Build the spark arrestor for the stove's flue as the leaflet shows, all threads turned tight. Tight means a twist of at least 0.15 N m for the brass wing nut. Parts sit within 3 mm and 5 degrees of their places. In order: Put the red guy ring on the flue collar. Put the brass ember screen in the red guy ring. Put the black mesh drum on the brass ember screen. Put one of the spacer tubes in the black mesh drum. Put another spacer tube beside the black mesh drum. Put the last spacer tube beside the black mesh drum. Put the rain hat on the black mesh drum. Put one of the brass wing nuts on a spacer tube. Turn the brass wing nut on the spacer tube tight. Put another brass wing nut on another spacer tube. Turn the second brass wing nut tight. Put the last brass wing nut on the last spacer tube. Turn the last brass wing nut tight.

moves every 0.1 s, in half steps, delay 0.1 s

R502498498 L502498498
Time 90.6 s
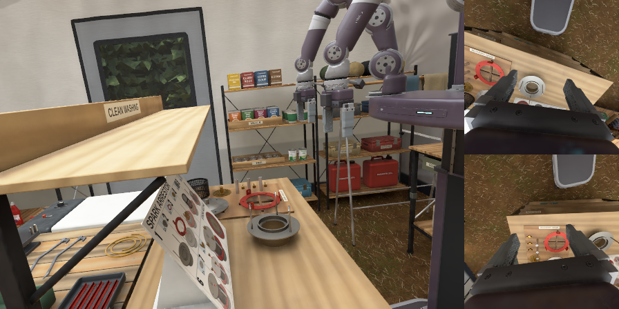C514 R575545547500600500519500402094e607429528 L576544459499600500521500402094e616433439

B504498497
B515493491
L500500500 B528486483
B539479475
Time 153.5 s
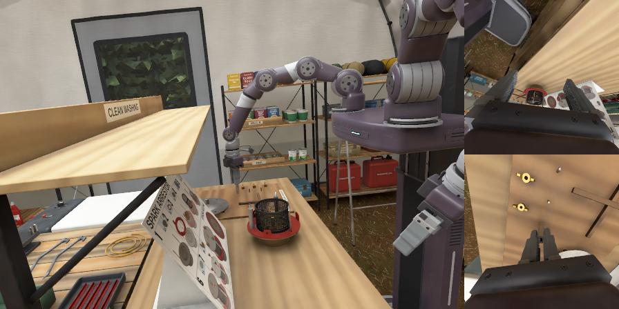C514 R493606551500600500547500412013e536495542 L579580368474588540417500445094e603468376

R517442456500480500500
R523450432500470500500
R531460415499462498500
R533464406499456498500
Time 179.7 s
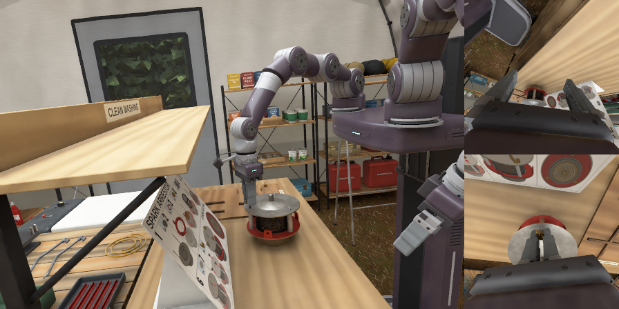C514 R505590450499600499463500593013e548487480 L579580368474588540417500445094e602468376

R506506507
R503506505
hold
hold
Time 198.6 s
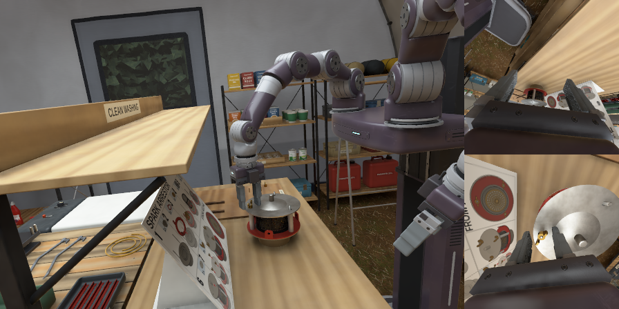C514 R505593450500600499580501560042e548491481 L579580368474588540417500445094e602468376

R503496503500380500500
R502496501500382500500
R502498501500382500500
R502500501500390500500
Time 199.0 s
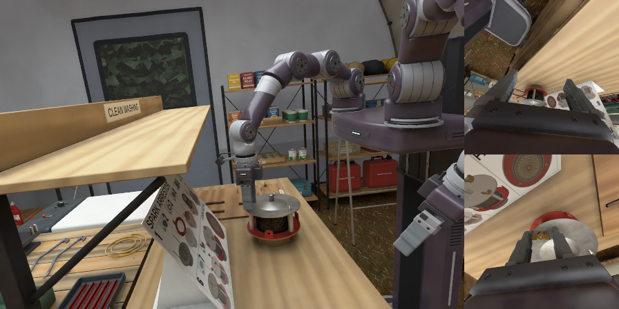C514 R505592450500600499504501600042e548491481 L580580368474588540417500445094e602468376

R502498501501430502500
R502498501501474502500
hold
hold
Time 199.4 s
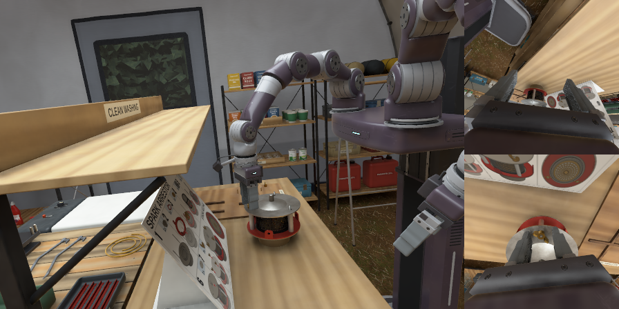C514 R505593450500600500462500593042e548491481 L579580368474588540417500445094e602468376

R501498502498502501460
R501498504498502501460
R501498504500500500463
hold
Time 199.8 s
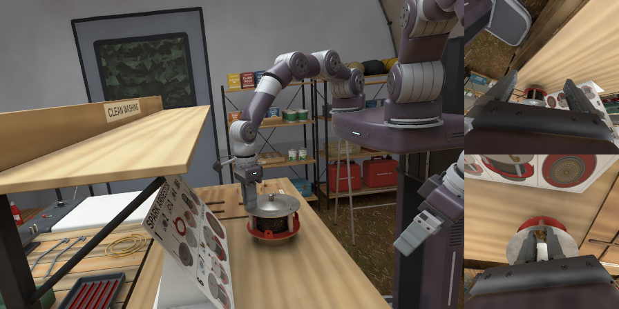C514 R505593450500600499463501593013e548491481 L579580368474588540417500445094e602468376

R502496501500508500500
R502496501500550500500
R502496501500594500500
R502496501500616500500
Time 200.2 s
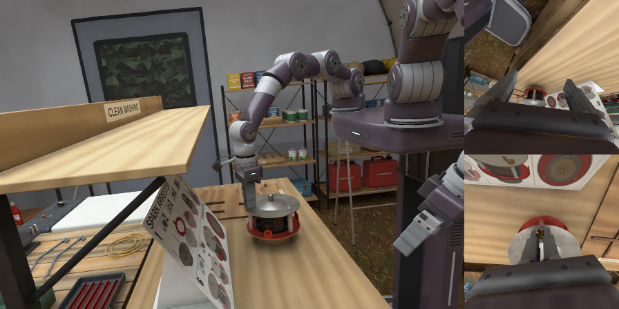C514 R505593450500600499487501599013e548491481 L579580368474588540417500445094e603468376

R502496501498618501500
R502496501498620501500
R503496503500620500500
R503498503500620500500
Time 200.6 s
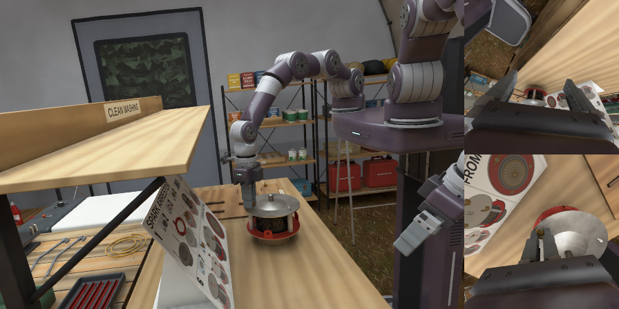C514 R504593450499600499569501572013e549491481 L579580368474588540417500445094e603468376

R503498503499620498500
R503498503498620499500
R503498503498620501500
R503498503500620500500
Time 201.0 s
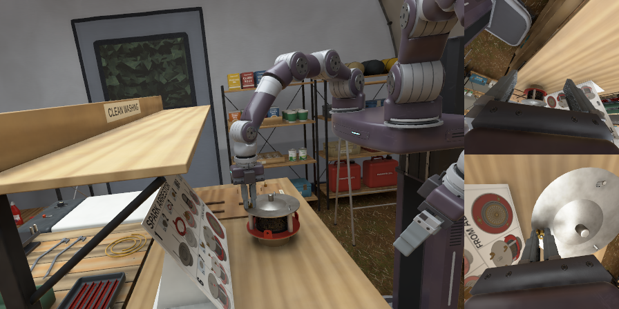C514 R504593450499600500600501491013e549491481 L579580368474588540417500445094e603468376

R505498503500620500500
R505498503500620500500
R505498503499620498500
R505498503498620499500e495498497 Le500502500
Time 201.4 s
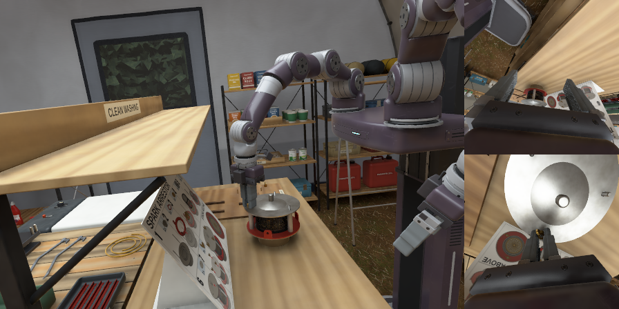C514 R504593450499600501554501416013e549491481 L579580368474588540417500445094e603468376

R505498503498618501500
R504498501500620500500
R504498501499622498500
R505498503498620501500
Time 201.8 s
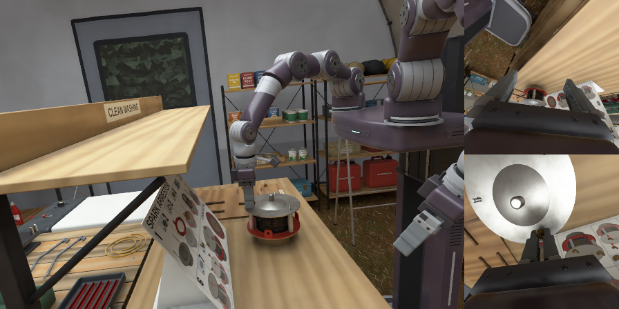C514 R504593450500600501479501402013e548491480 L579580368474588540417500445094e603468376

R503498503498620501500
R503498503498618501500
R503498503500618500500
R502498501500620500500
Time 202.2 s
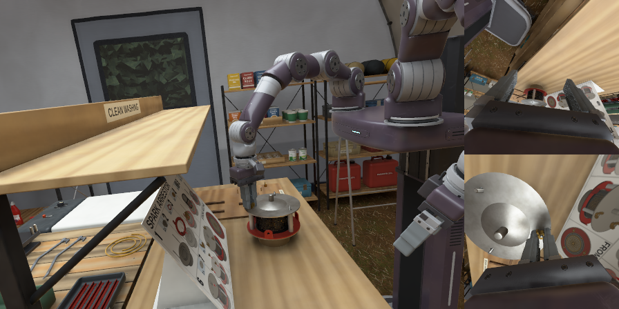C514 R504593450501600501406501466013e548491481 L580580368474588540417500445094e603468376

R502498501498620501500
R502498501498620501500
R502498501498612501500
R502498501500570500500
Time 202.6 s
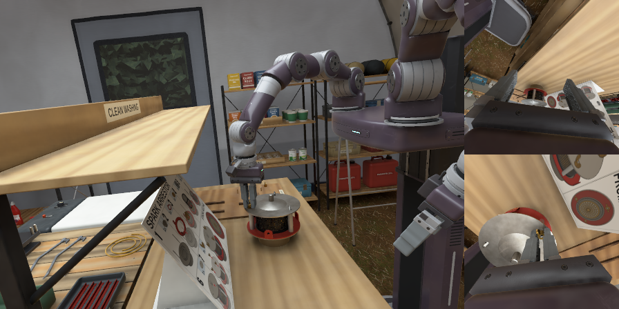C514 R505593450501600500414501551013e548491481 L580580368474588540417500445094e603468376

R502498501500524500529
R501498502500500500500
R501498502500484500500
R502498501500444500500
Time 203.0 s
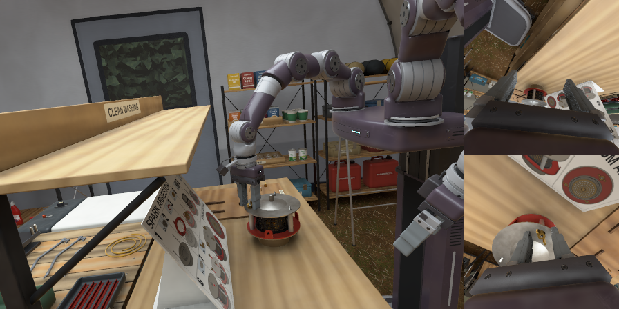C514 R505593450501600500425501566042e548491481 L580580368474588540417500445094e603468376

R502496501500404500500
R503496503500384500500
R501498504500380500500
R501498502500382500500
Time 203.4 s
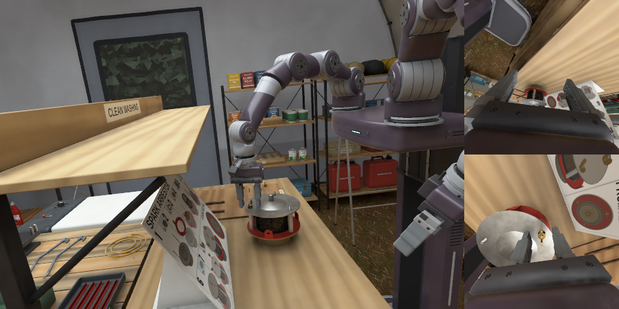C514 R505593450501600500400501501042e548491481 L580580368474588540417500445094e603468376

R502498501500382500500
R502498501500382500500
R501498502500380500500
R501498502500382500500
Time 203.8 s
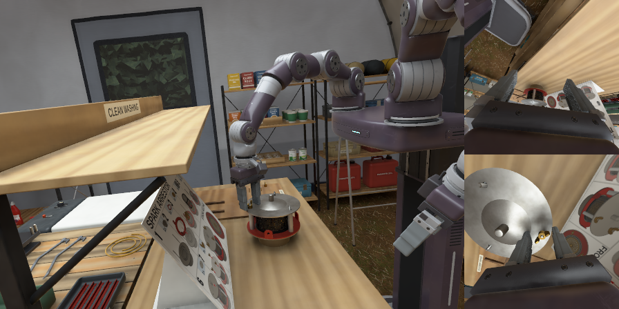C514 R505593450500600501436501423042e548491480 L579580368474588540417500445094e603468376

R503498503500380500500
R503498503500382500500
R501498502500382500500
R501498502500380500500
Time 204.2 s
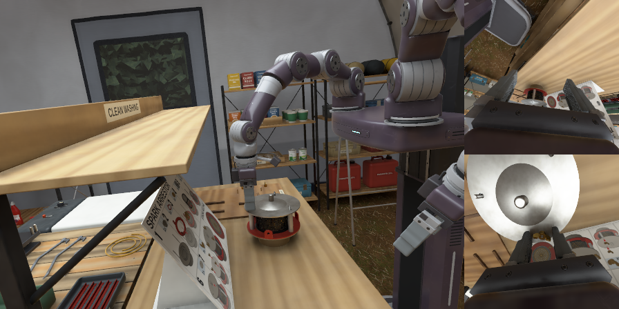C514 R505593450500600501520501402042e548491481 L580580368474588540417500445094e603468376

R502498501500380500500
R503498503500380500500
R503498503500380500500
R501498502501382502500
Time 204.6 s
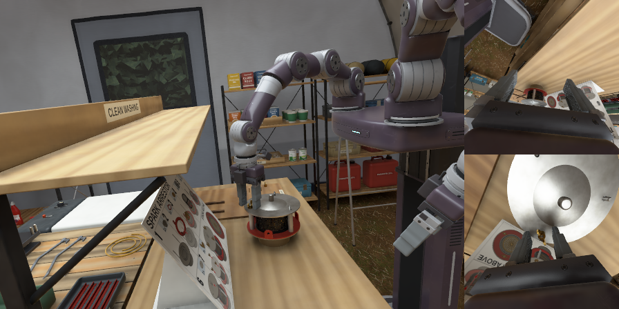C514 R505593450499600500583501445042e548491481 L579580368474588540417500445094e603468376

R501498502501382502500
R502498501500382500500
R502498501500382500500
R502498501501382502500
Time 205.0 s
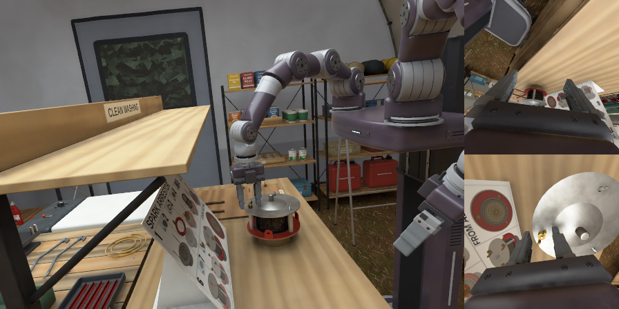C514 R505593450500600499591501541042e548491481 L580580368474588540417500445094e603468376

R502498501501382502500
R502498501500380500500
R501498502500382500500
R501498502500382500500
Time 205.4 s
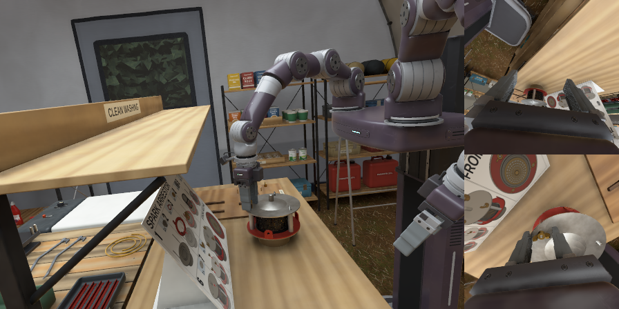C514 R505593450500600499536501593042e548491481 L580580368474588540417500445094e603468376

R502498501500390500500
R502498501501430502500
hold
R502498501500496500500
